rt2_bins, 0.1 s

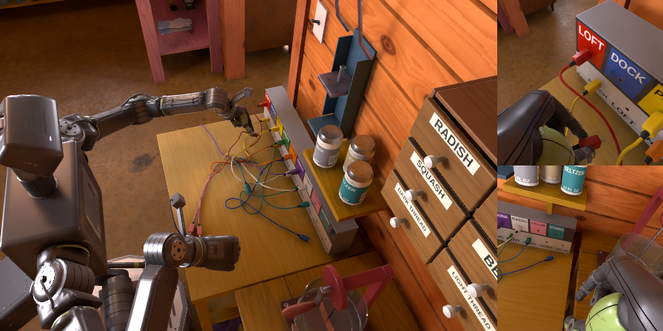R 395 -214 255, 9 36 -93, 97 -24 0, 12, tips 15 28 125, 15 65 125, 6 44 74, -10 41 66, -22 39 59. L 627 310 64, 37 -44 -82, -35 -88 32, 2, tips 17 -34 124, 16 -57 126, 7 -45 62, -10 -43 56, -22 -42 51. Base. Camera 320 -647 1125, 19 59 -78, 96 -29 1

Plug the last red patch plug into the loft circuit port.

0 128 128 128 128 128 128 223 128 128 128 128 128 128 128 128 128 128 128 128 128 128 128 133 128 127 127 125 142 255 128 128 128 128 128 128 128 128 128 128 128 128 128 128 128 128 128 128
